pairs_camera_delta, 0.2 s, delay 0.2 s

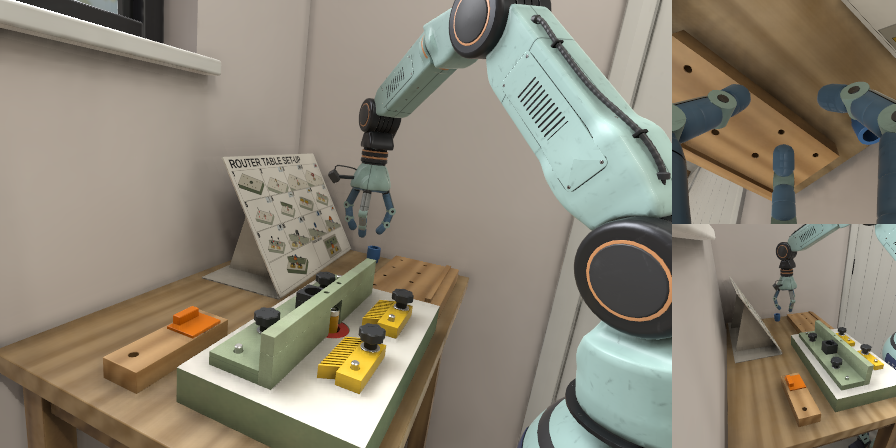R 68 9 931, -11 97 23, 24 -20 95, 55, tips 0 -35 147, 31 18 147, -31 17 146. Base. Camera 312, 10 -97 -23

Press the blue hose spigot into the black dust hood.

position x=+29 y=-5 z=+93 rotation rx=-0.5 ry=+5.0 rz=+1.2 grip=-1 thumb thumb_x=+0 thumb_y=+1 thumb_z=+0 index index_x=+0 index_y=+0 index_z=+0 middle middle_x=+0 middle_y=+0 middle_z=+0
